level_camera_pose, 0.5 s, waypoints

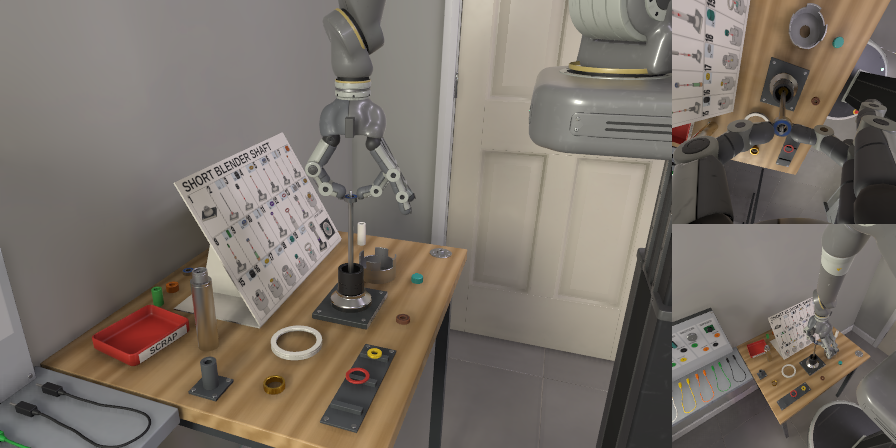R 25 316 906, -1 100 0, 99 1 -11, 18, tips 0 -24 158, 30 102 174, 0 18 160, -30 95 177. Base. Camera 1326, -1 38 93, 100 1 0
R506579476499600500599501489018t500500500i500500500m500500500r500500500 B500500500

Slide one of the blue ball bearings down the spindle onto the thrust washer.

R506589477497598482599501489003t500505498i500506496m500493497
